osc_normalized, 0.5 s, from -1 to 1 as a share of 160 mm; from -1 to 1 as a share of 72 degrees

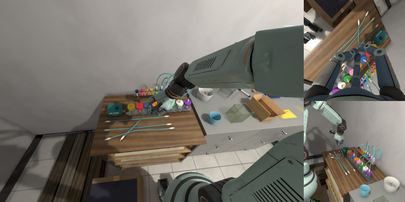R 346 165 1100, 1 49 -87, 95 28 16, 9, tips 0 2 146, 16 9 146, -8 15 146. Base. Head -6 50. Camera 47 202 1552, 64 -7 -77, -11 -99 0

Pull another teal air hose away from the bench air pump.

[-0.023, -0.457, -0.581, -0.016, 0.006, 0.027, 0.93, 0.000, 0.000, 0.000, 0.000, 0.000, 0.000, 0.000, 0.000, 0.000, 0.000, 0.000, 0.000, 0.000, 0.000]
